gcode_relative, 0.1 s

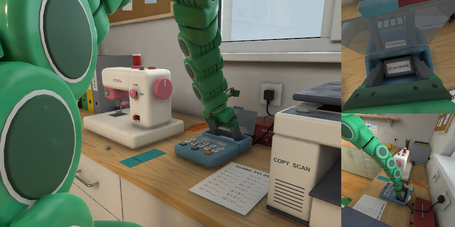R 375 708 39, 34 31 -89, 69 -73 0, 79. Camera 196 -132 335, -2 97 -24, 100 1 -2

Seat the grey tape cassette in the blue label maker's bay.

G91 G1 X0.0 Y0.0 Z0.0 A0.0 B0.0 C0.0 S93.9
